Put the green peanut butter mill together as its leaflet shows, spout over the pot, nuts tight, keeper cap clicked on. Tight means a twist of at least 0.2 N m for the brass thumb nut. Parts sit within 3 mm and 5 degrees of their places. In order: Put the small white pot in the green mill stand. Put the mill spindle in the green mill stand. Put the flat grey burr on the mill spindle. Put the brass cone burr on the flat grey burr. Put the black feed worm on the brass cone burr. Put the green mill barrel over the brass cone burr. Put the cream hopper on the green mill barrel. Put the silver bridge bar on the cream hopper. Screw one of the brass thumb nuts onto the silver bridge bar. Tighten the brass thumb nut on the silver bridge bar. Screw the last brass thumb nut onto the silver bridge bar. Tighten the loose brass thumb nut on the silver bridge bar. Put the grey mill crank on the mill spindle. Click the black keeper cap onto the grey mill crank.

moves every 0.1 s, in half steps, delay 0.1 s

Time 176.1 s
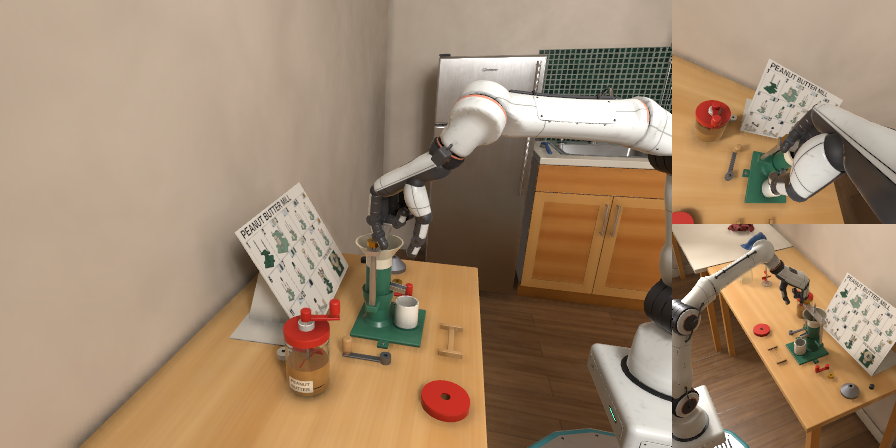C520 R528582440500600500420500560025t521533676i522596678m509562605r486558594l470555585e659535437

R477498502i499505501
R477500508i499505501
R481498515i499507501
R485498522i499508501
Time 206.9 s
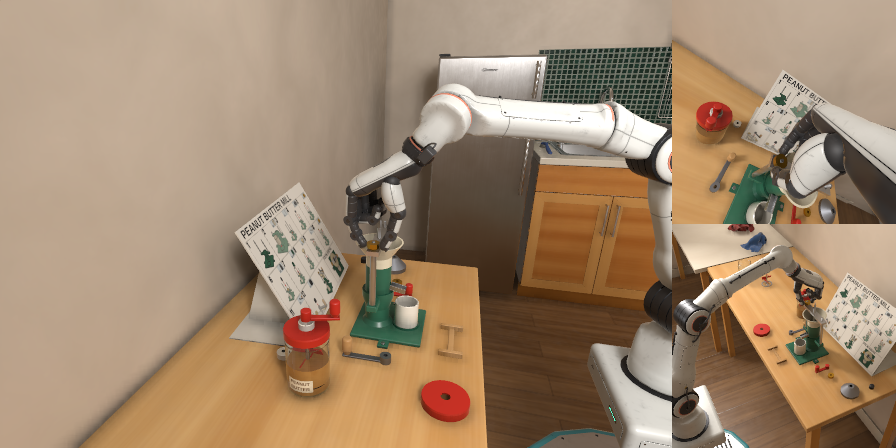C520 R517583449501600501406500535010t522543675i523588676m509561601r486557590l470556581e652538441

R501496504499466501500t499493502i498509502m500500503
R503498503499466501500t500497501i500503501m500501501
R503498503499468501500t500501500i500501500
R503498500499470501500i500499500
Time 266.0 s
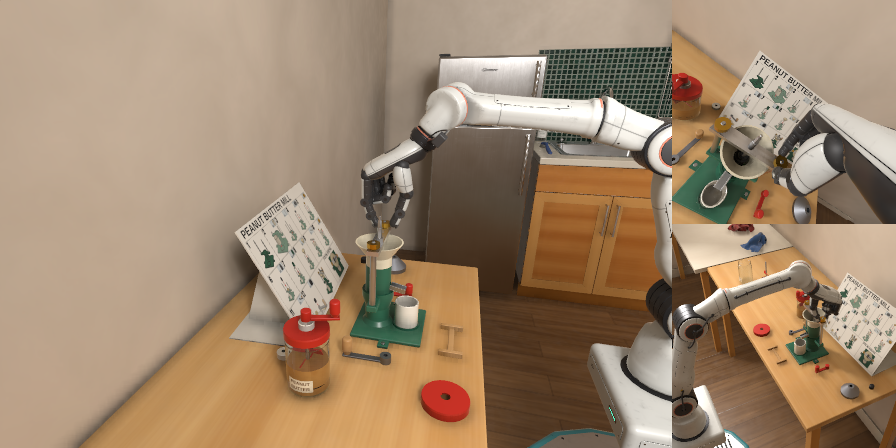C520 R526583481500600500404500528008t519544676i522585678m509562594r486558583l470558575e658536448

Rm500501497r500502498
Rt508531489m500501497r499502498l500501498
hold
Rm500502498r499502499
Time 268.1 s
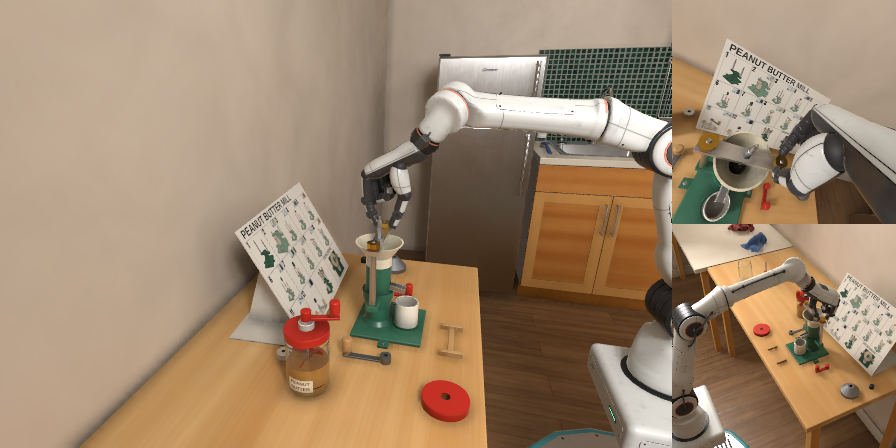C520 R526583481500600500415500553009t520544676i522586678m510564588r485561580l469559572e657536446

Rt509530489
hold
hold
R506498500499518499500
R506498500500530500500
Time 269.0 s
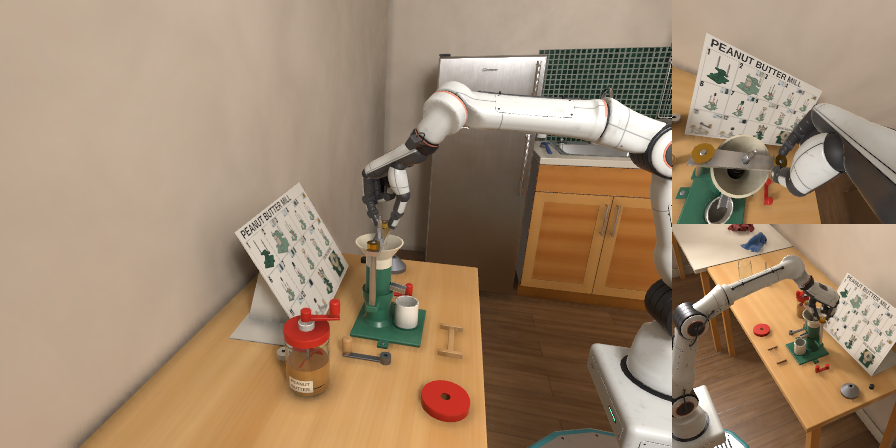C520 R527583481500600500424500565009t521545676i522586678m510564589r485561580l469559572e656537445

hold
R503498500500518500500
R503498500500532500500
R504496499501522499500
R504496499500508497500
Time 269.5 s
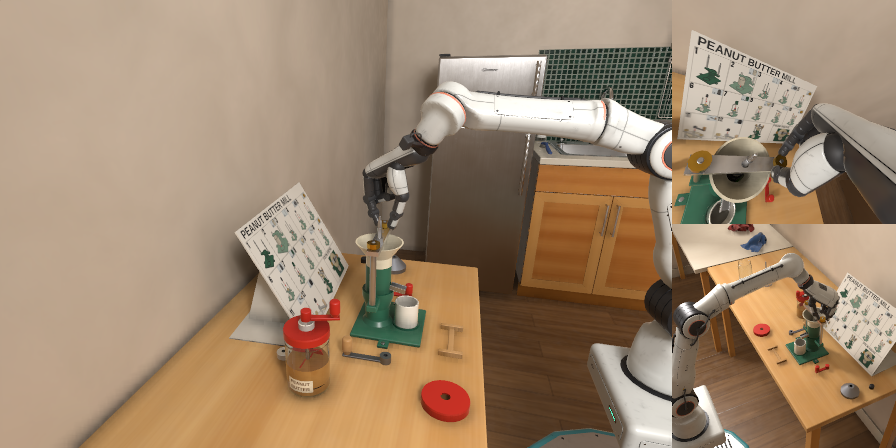C520 R527583481499600500432500573009t521545676i522586678m510564589r485561580l469559572e654537445

hold
hold
hold
R504498499500516500500
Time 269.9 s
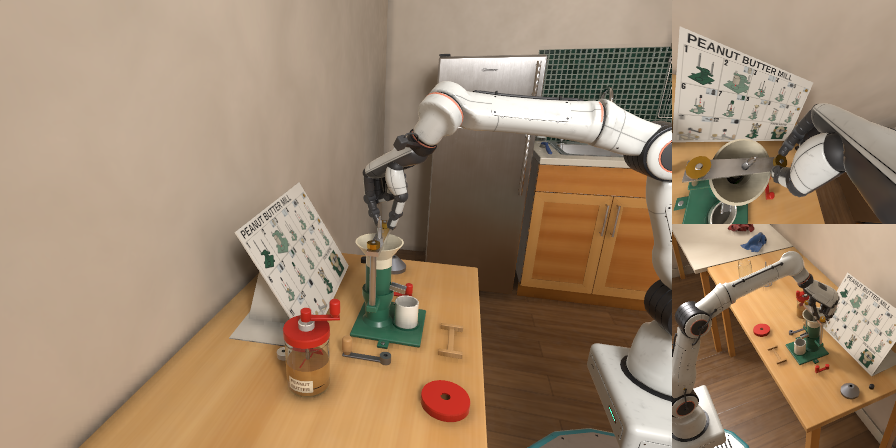C520 R527583481500600500434500575009t521545676i522586678m510564589r485561580l469559572e653537445

R504498499500530500500
R504496499500524500500
hold
hold
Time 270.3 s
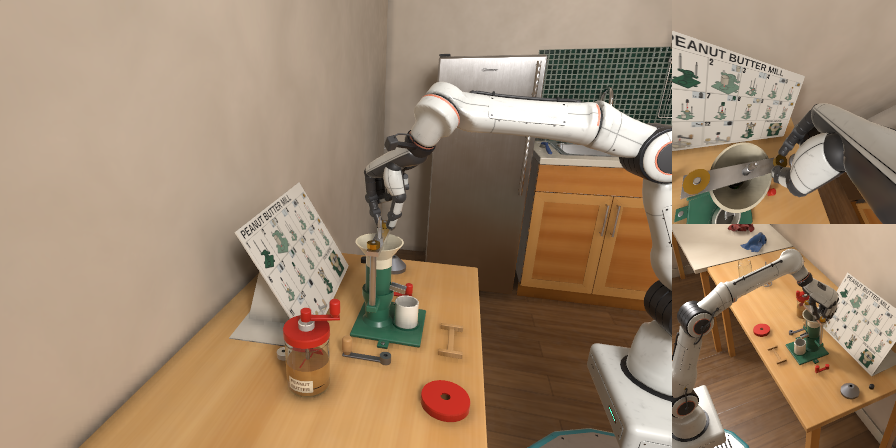C520 R527583481500600500445500583009t520545676i522586678m510564589r485561580l469559572e651538444

hold
hold
R503498500500500500500
hold
hold
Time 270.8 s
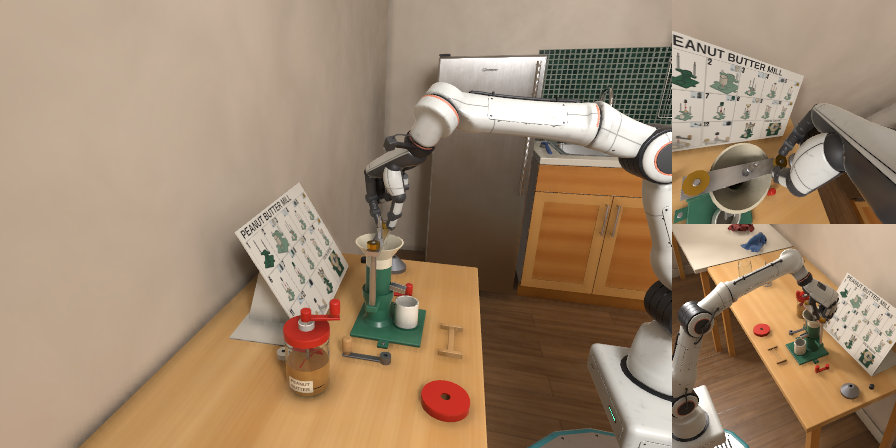C520 R527583481500600500445500583009t520545676i522586678m510564588r485561580l469559572e650538444

hold
R503498500500500500500
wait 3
Rt507521494i504479493
Rt502506499i501494499r501500500l499500500
Rt500499500i500501500
Rt500499500i499501500
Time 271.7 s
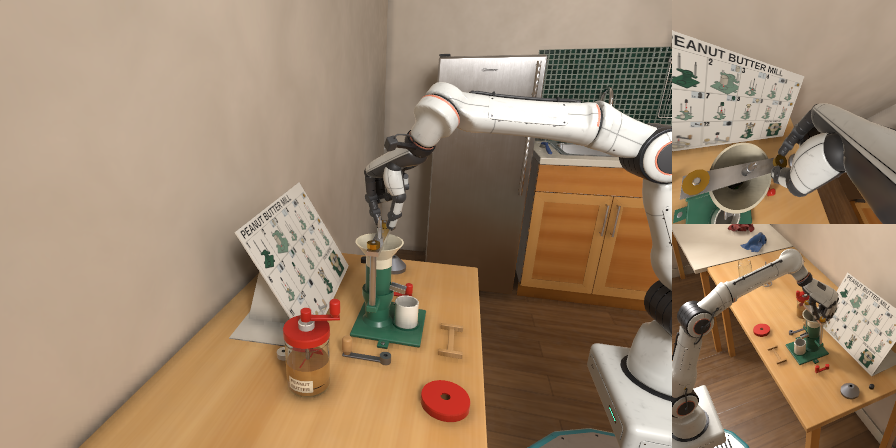C520 R527583481500600501444499583011t520544676i523587678m510564589r486561580l468559572e651538444

Rt500498499i499501499
Rt501498500i500502500r499500500l501500500
Rt501494500i500507500m500500503r499499502l501500502
Ri500508500m500500506l502496504
Rm499498511r500497509l501498504
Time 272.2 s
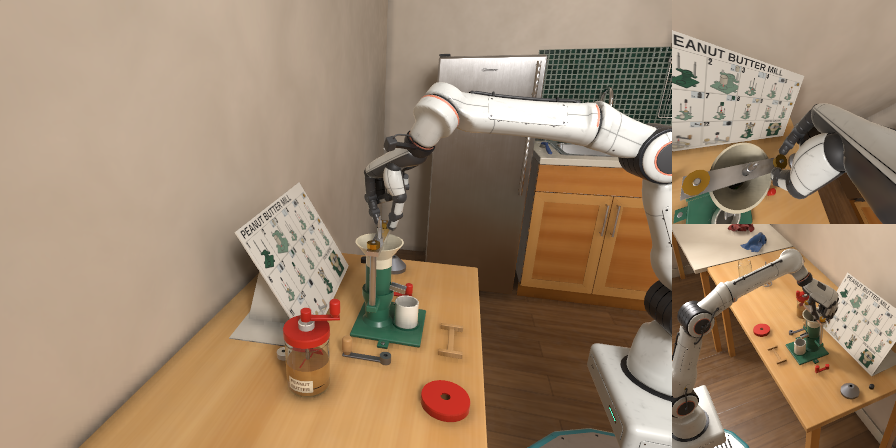C520 R527583481500600500445500583016t520540676i522591678m510564589r486560580l468559573e650539444

Ri500502500m499499506r500498506l501498507
Rt501500501m500497507l501499506
Rm500498506r500500503l501500503
Ri499499500l501500502
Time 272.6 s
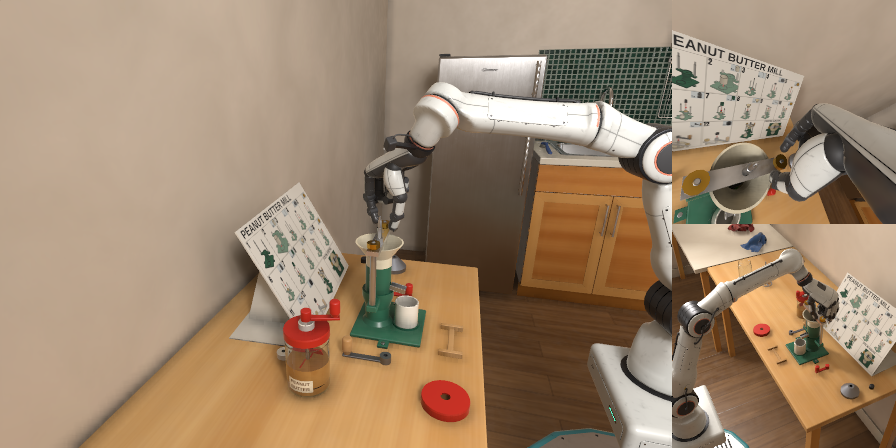C520 R527583481500600500445500583022t521536676i522597678m509562599r486558588l469556580e650539444

Rr500500503l500500503
Rm500501502r500500503
Rt500498500i500501500r500500503
Rl501500501
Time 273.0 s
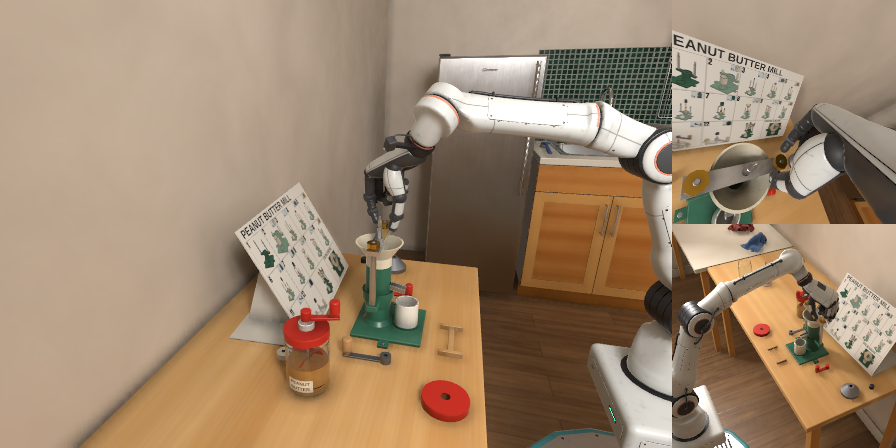C520 R527583481500600500445500583021t521536677i521597678m509561604r486558591l469556584e650539444

Ri500501500
hold
R503494500
R503480500
R503464500
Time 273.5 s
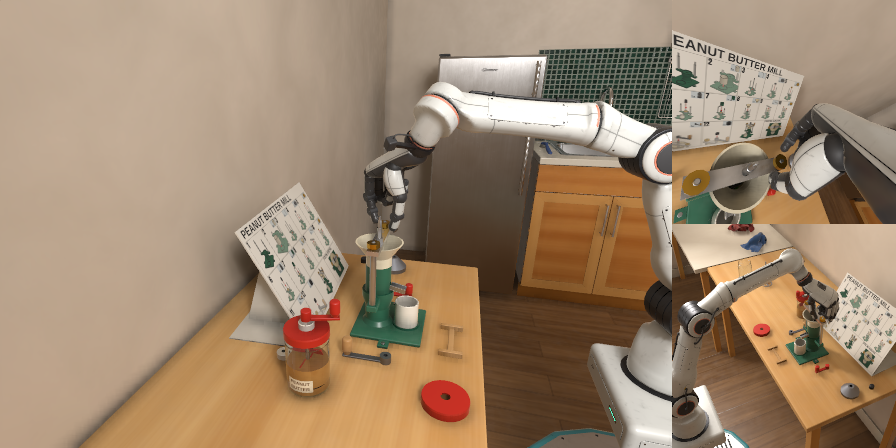C520 R527582481500600500445500583024t521535677i521599678m509561605r486558593l470556584e650539444

R503450500
R503446500
R503454500
R501466499
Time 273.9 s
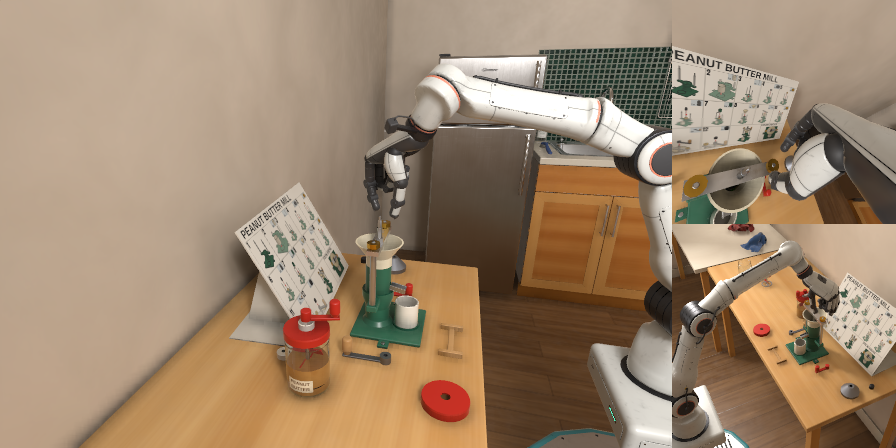C520 R527573481500600501445499583024t521534677i521599678m509561605r486558593l470556584e648540444

hold
R503494500
hold
hold
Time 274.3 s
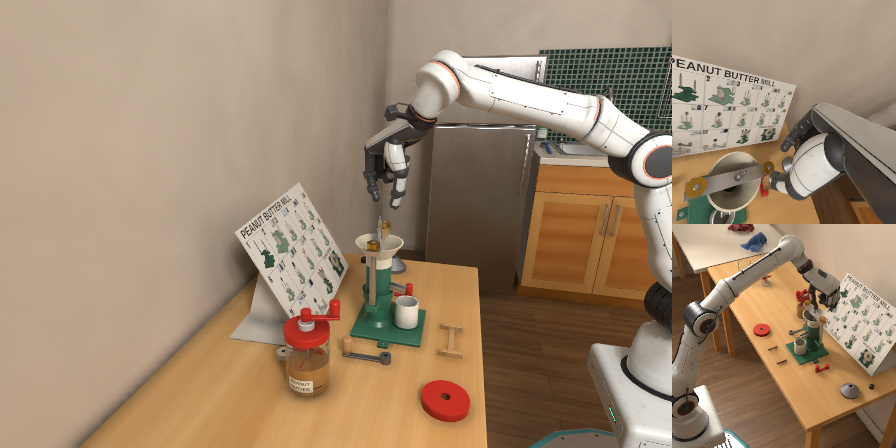C520 R527569481500600500445500583024t521534677i521599678m509561605r486558593l470556584e646540444

hold
R501494501
R501484501e501484501
R504472502e503470500
R506462500e503462500
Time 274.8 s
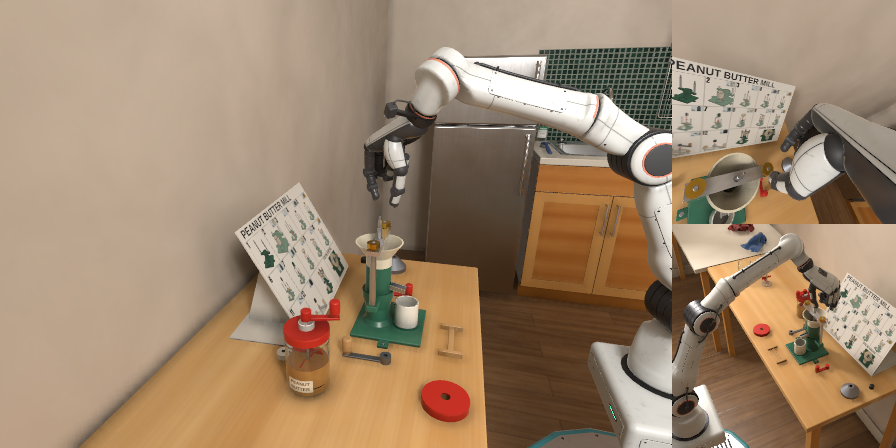C520 R527567481500600500445500583024t521534677i521599678m509561605r486558593l470556584e646540444

R503458500e499462501
R500450500e496460501
R501446501e496460501
R503450500e499458501
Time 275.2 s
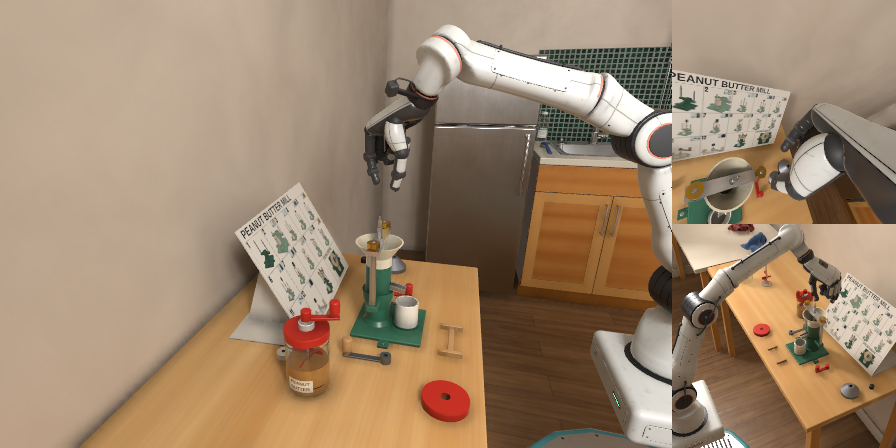C520 R527557481500600501445500583024t521534677i521599678m509561605r486558593l470556584e646531444

R503452500e500458500
R503454500e500458500
R503456500e500458500
R504460502e503458500
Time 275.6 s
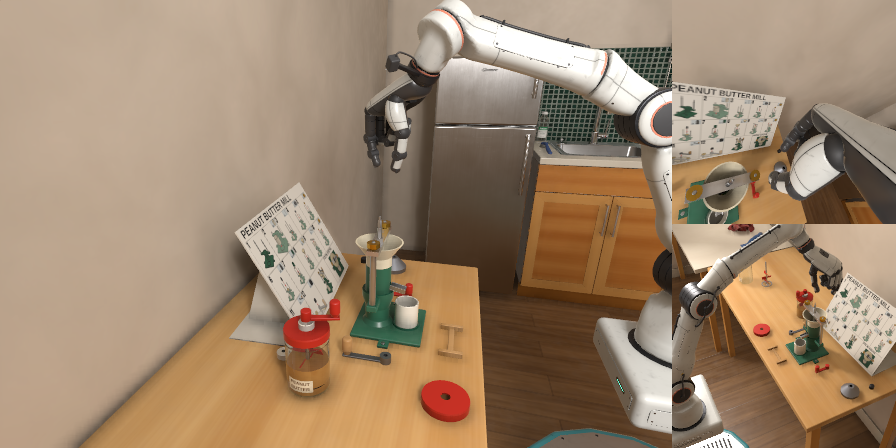C520 R527547481500600500445500583024t521534677i521599678m509561605r486558593l470556584e645522445

R504458502e501458501
R503458500e501458501
R503456500e500458500
R503456500e500458500
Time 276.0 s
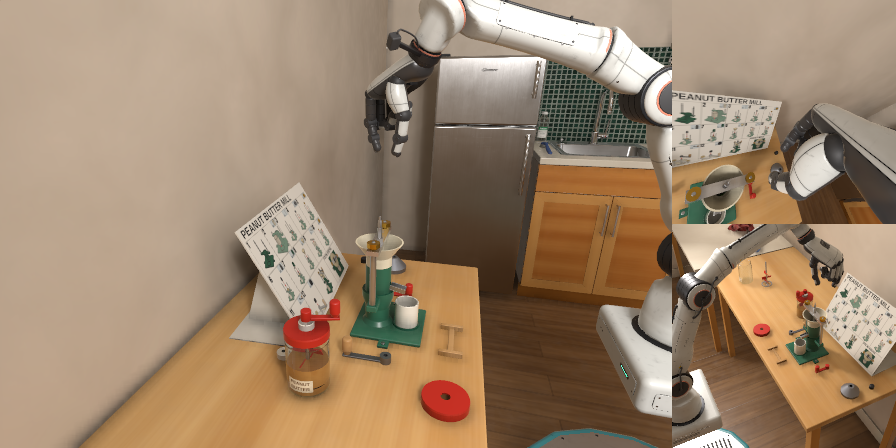C520 R527538481500600500445500583024t521534677i521599678m509561605r486558593l470556584e645513445

R503458500e501458501
R503458500e501458501
R503458500e501460501
R504456502e501458501
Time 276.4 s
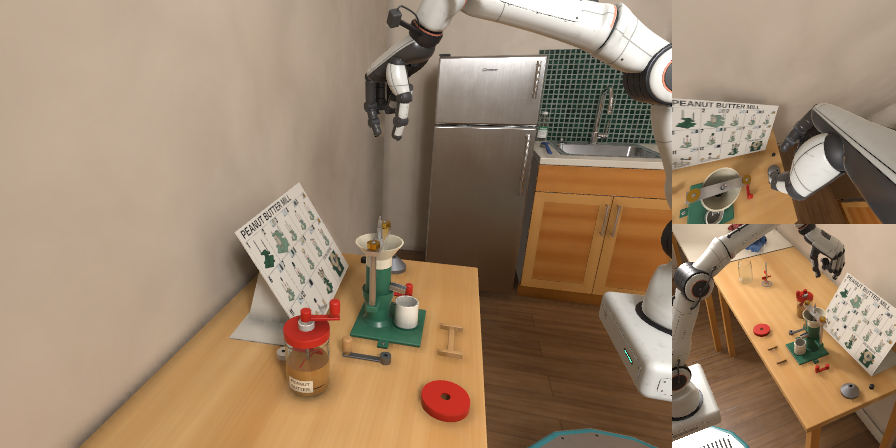C520 R527529481500600500445500583024t521534677i521599678m509561605r486558593l470556584e645503445

R504456502e500460500
R503458500e500460500
R503456500e500460500
R503456500e500458500
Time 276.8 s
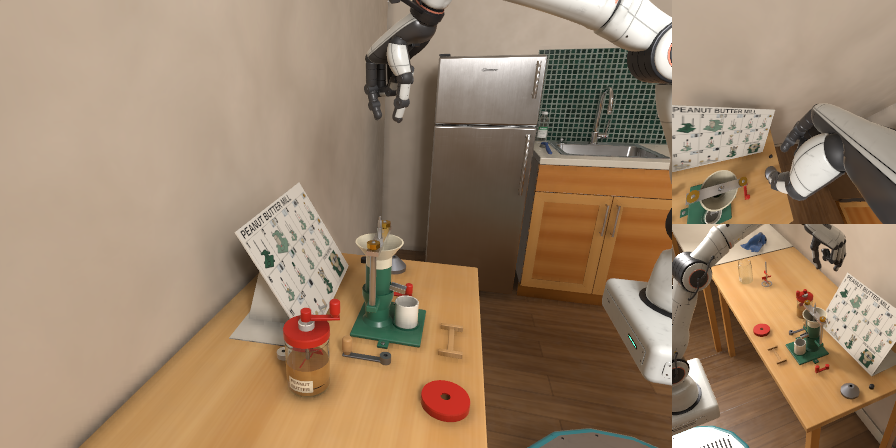C520 R527520481500600500445500583024t521534677i521599678m509561605r486558593l470556584e645494445

R503456500e500458500
R503460500e503456500
R503468500e506454500
R504478502e506466500
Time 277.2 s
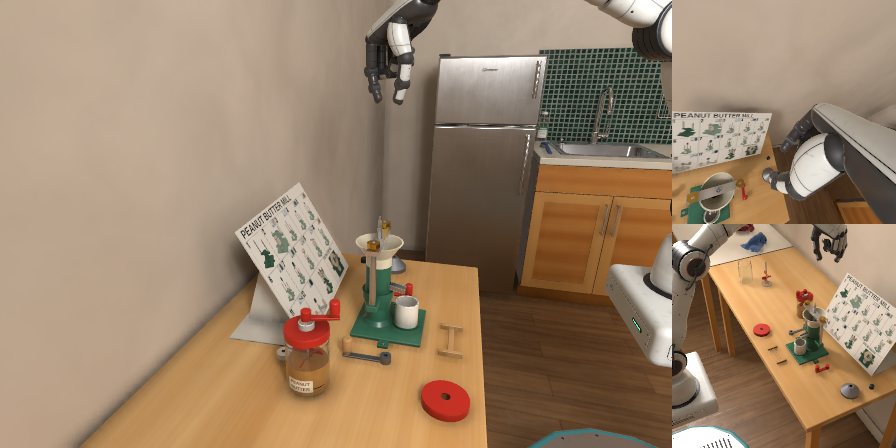C520 R527511481500600500445500583024t521534677i521599678m509561605r486558593l470556584e645485445

R504486502e503484500
hold
hold
hold
hold
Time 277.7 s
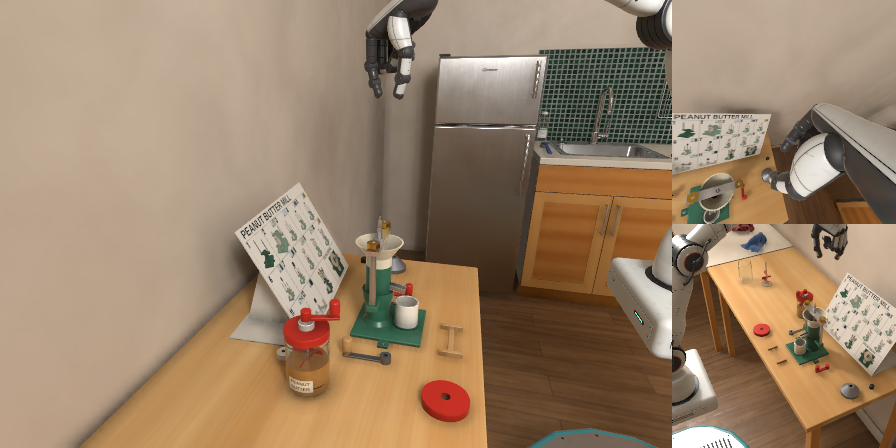C520 R527509481500600500445500583024t521534677i521599678m509561605r486558593l470556584e646480444

R495516491500494500500t500501500i500499500
R485538478501490499500
R475558464502484496500
R468572453503480494500
R465582453504476496500
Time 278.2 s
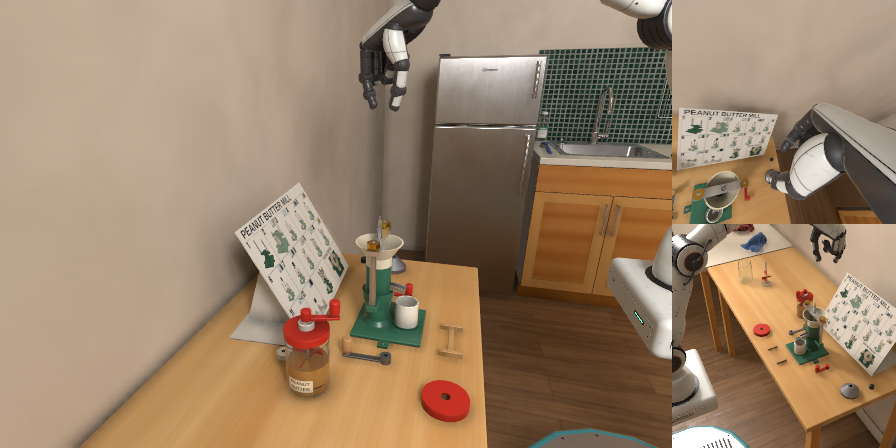C520 R523517476502600501439500579023t521535677i522598678m509561605r486558593l470556584e646481443

R464586452506470497500
R464586452507470496500
R464586452507472496500
R460586450507470496500
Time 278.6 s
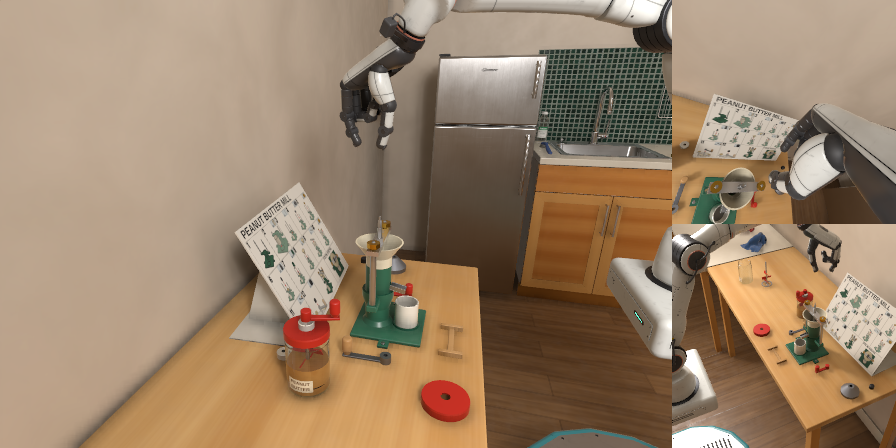C520 R515535466506600507424500565023t521535677i522598678m509561605r486558593l470556584e642482441

R457584450509470495500
R460582450507472496500
R465588450507476499500
R475590458504482502500
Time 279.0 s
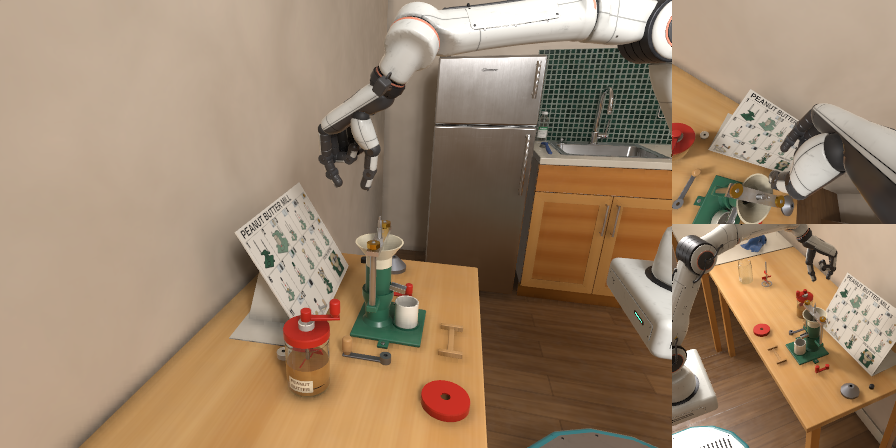C520 R505555455510598515412501547023t521535677i522598678m509561605r486558593l470556584e634487438

R485594460501488501500
R493598466501492501500
R498600469500494503500
R505602471
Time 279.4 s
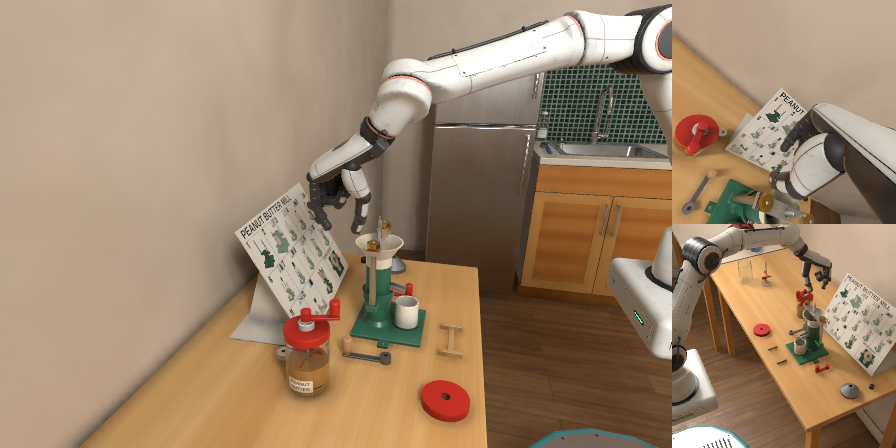C520 R500576447509598519407501537023t521535677i522598678m509561605r486558593l470556584e629491435

R510598475
R512600475497502503500
R514598476
R512596478497502503500
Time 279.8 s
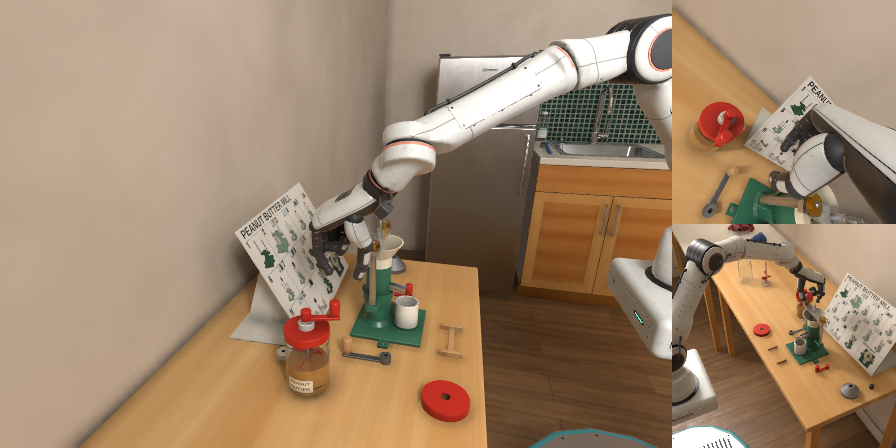C520 R501598440508598518407501537023t521535677i522598678m509561605r486558593l470556584e625495433

R511588479
R509568483
R509546489499500501500
R504520496
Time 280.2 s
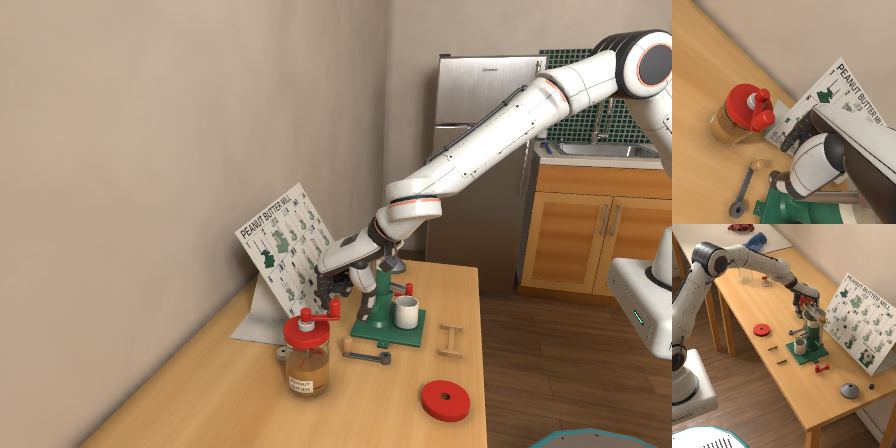C520 R503618435507598517407500537023t521535677i522598678m509561605r486558593l470556584e619500430

hold
hold
hold
hold
R500512500
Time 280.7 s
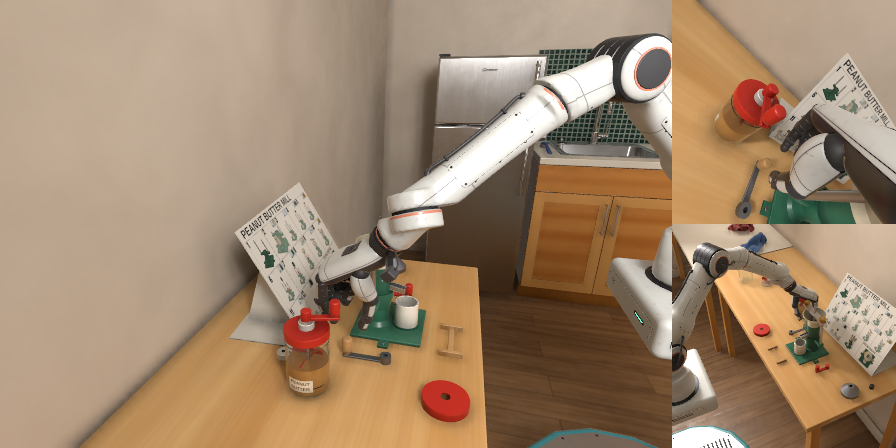C520 R503621435507598517407500538023t521535677i522598678m509561605r486558593l470556584e618501430

R499528499
R500542497
R499542499
R500536500
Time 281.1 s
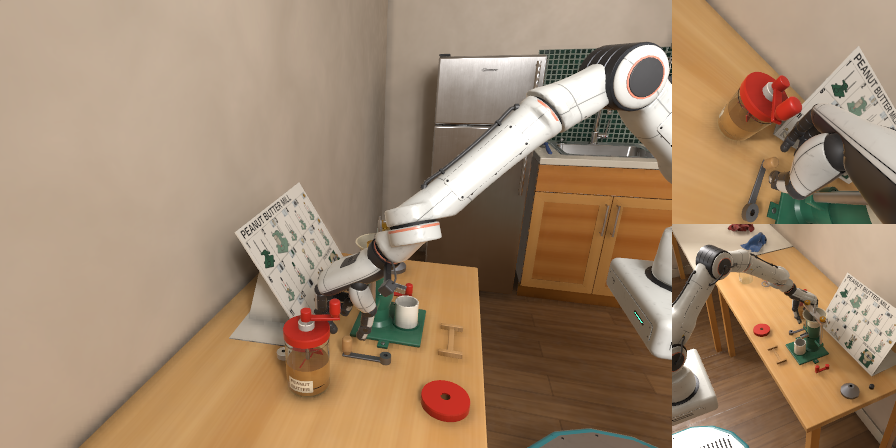C520 R503628434507598517407501538023t521535677i522598678m509561605r486558593l470556584e616504429

R503528500
R504514502
hold
R501496501
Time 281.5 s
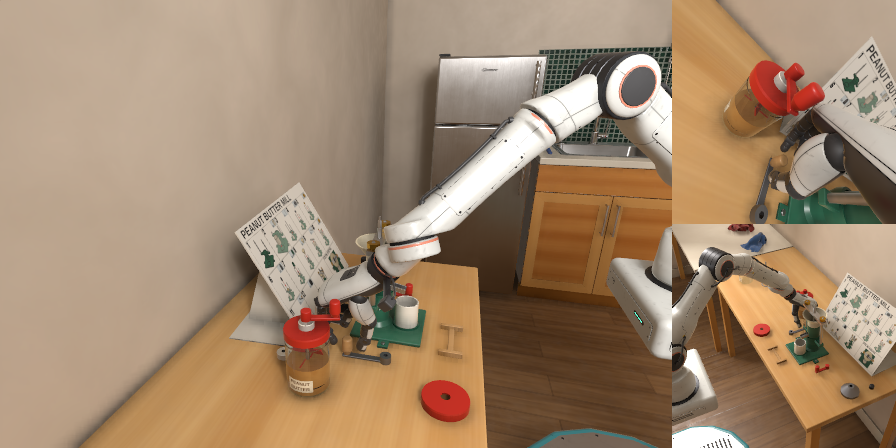C520 R503633434507598517407500538023t521535677i522598678m509561605r486558593l470556584e614508429

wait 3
Rt500506500i500494500
hold
Rt500506500i500494500
Rt500505500i500494500
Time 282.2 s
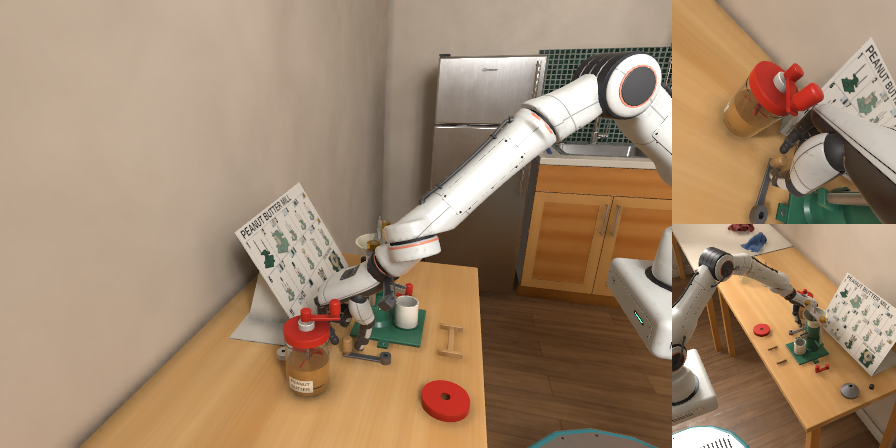C520 R503633434507598517407500538015t521541677i522593678m509561605r486558593l470556584e614507429

Rt500505500i500494500
Rt500505500i500493500
Rt500505500i501493500
Rt500501500i501496500
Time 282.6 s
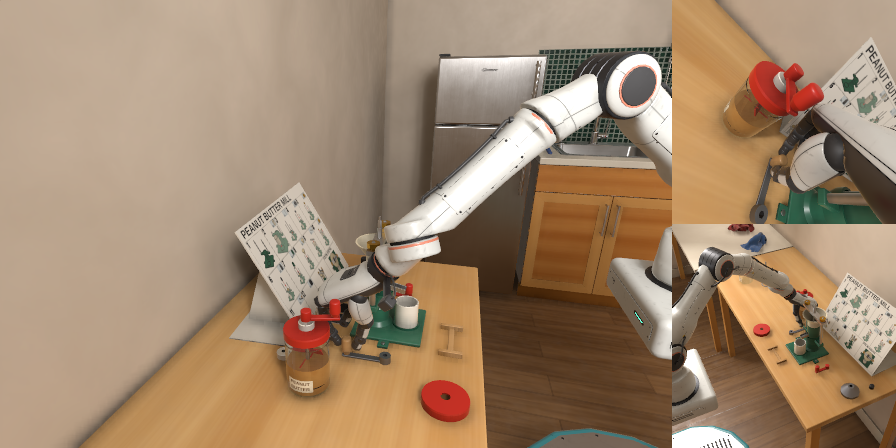C520 R503633434507598517407500538006t522546677i522586679m509561605r486558593l470556584e614507429

Rt500505498i501494498m500500499l500500499
Rt501511496i502489496m500500496r500500496l500500496
Rt501516495i502486495m500499495l501500496
Rm500500495r500500496l501501496
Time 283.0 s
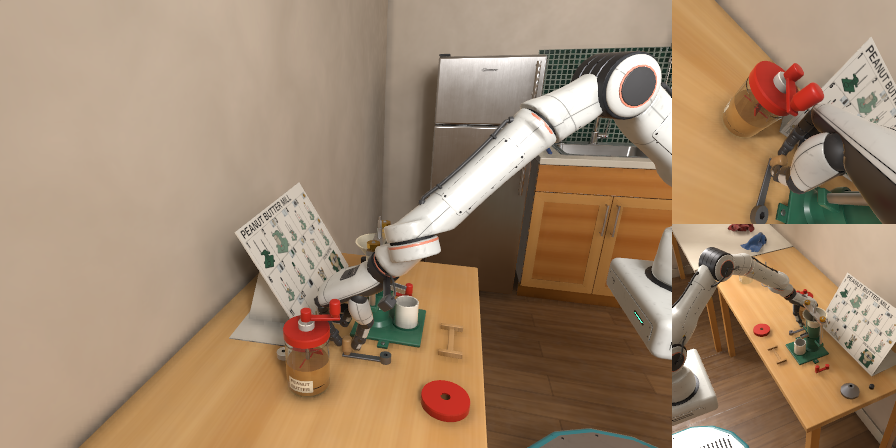C520 R503633434507598517407500538005t522546677i523584678m509562603r486558591l470556582e614507429

Rm500500495r500500496l501501496
Rm500500495r500501496
Rt502515496m500500496r500501496l500501497
Rm500500496r500501496l500501497
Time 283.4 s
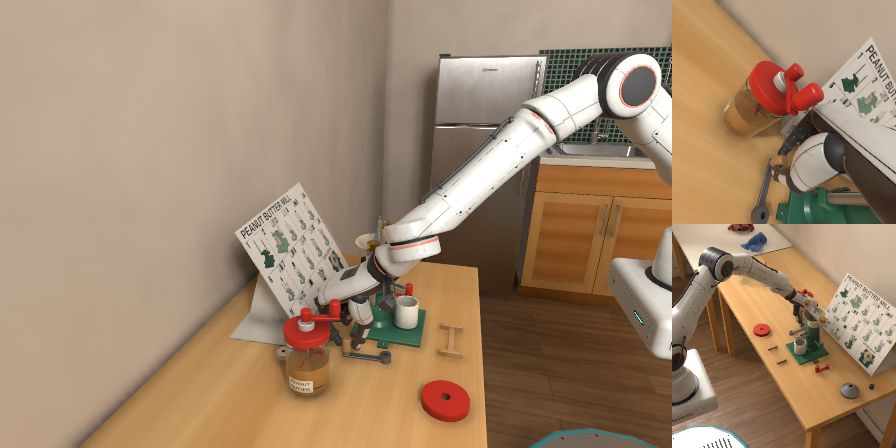C520 R503633434507598517407500538004t521547676i523584678m509561596r486558586l470557577e614507429

Rm500500496r500501496l500501497
Rm500500496r499501496l500501497
R501494501
R501478501m500501498r499502498l500501498
